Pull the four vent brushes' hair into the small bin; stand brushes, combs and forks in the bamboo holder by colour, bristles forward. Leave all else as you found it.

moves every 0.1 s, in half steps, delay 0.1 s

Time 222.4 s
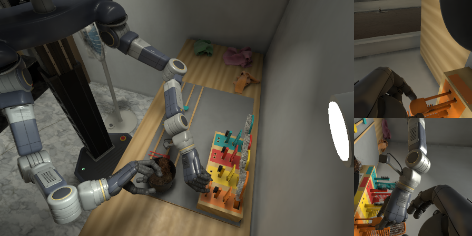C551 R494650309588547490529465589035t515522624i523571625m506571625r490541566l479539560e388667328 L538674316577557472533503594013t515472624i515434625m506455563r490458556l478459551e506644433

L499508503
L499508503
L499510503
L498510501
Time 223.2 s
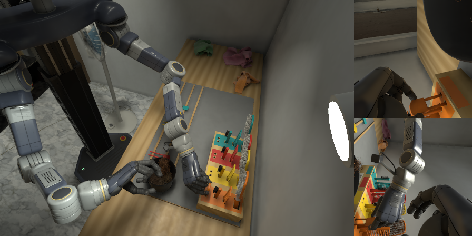C551 R494650309588547490529465589035t515522624i523571625m506571625r490541566l479539560e388667328 L538679316577557472533503595013t515472624i515434625m506455563r490458556l478459551e505647433

L499510503
L499510503e500498496
L498510501
L499510503
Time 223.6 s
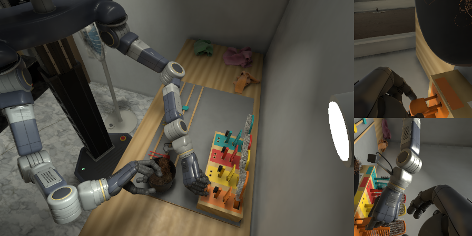C551 R494650309588547490529465589035t515522624i523571625m506571625r490541566l479539560e388667328 L538681316577557472533503594013t515472624i515434625m506455563r490458556l478459551e505647432

L497510502
L498508501
L498508501
L499504503
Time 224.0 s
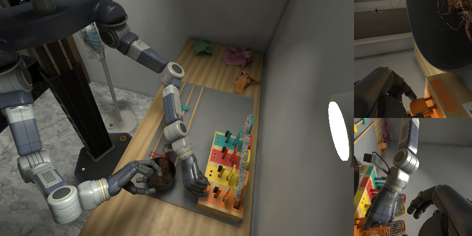C551 R494650309588547490529465589035t515522624i523571625m506571625r490541566l479539560e388667328 L538684316577557472533503595013t515472624i515434625m506455563r490458556l478459551e504648432

hold
hold
hold
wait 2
L500498504
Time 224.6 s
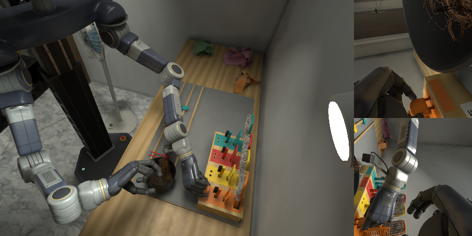C551 R494650309588547490529465589035t515522624i523571625m506571625r490541566l479539560e388667328 L538685316577557472533503594013t515472624i515434625m506455563r490458556l478459551e504648432

hold
hold
Li502514497r500499500
L499500503t500493499i501507499
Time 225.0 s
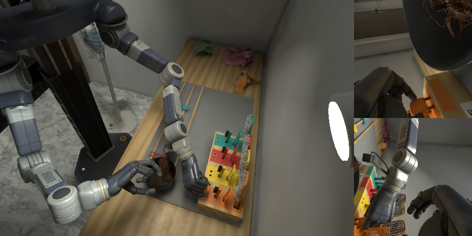C551 R493650308588547490529465589035t515522624i523571625m506571625r490541566l479539560e388667328 L539684316577557472533503594013t515472624i515433626m506455563r490458556l478459551e504648433

L497500502t500501500i500501500r500501500
L489494505t500502500i500499499r500501500
L482484509t500503500i500498500
L475470523502500506500t500503500i500496500
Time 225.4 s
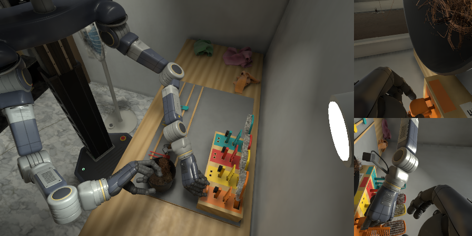C551 R494650308588547490529465589035t515522624i523571625m506571625r490541566l479539560e388667328 L537683317577557472533503594016t515475624i515432625m506455563r490458556l478459551e504649434

L470464543506500513500t500505500i500495500m500501503r500501502l500501502
L475470573511500529500m500501507r500501504l500501503
L480480598515502542500m500502507l500500504
L483488611518502548500m500500506r500500506l501500504e529464583
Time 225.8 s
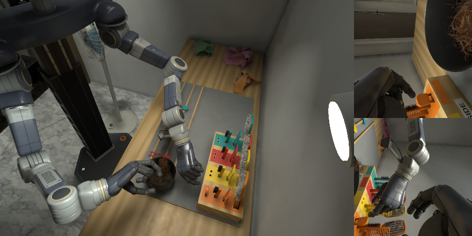C551 R493650309588547490529465589035t515522624i523571625m506571625r490541566l479539560e388667328 L531678332564573476533503594022t515479624i515427625m507457569r490459560l478459554e510644446

L484490612518502548500m500500505
L483492608518502550500m500500502r500500504
L484494605518502550500m500499502l500500502
L484500601520502549500r500500502
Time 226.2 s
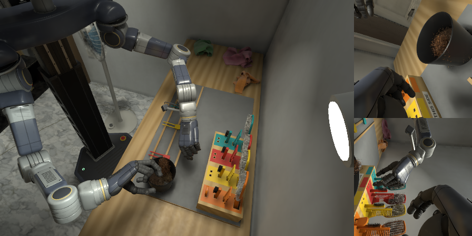C551 R494650309588547490529465589035t515522624i523571625m506571625r490541566l479539560e388667328 L526677356533593486533502594023t515479624i515426625m507457573r490460565l478460557e512641463

L486508597520502549500
L488516593518502550500l500501501e491506539
L489520590518502550500e492506531
L489522590520502549500e489510524
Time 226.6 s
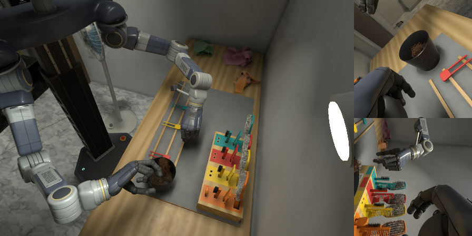C551 R494650309588547490529465589035t515522624i523571625m506571625r490541566l479539560e388667328 L522681377496600499534502594023t515479624i515426625m507456574r490460566l478460559e509643473

L488524589520502549500l501501501e489512519
L488526589520502549500e491510515
L487530584517502546500
L489546561514502534500
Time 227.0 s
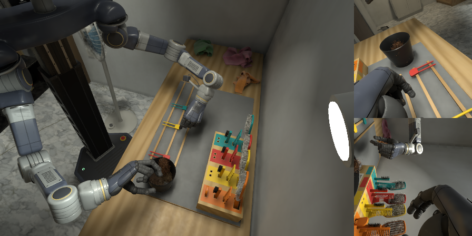C551 R494650309588547490529465589035t515522624i523571625m506571625r490541566l479539560e388667328 L518686397461591512535502594023t515479624i515426625m507456574r490460566l479461560e506646477

L495560537508502521500
L496540517
L496512505503500501500
L498500501
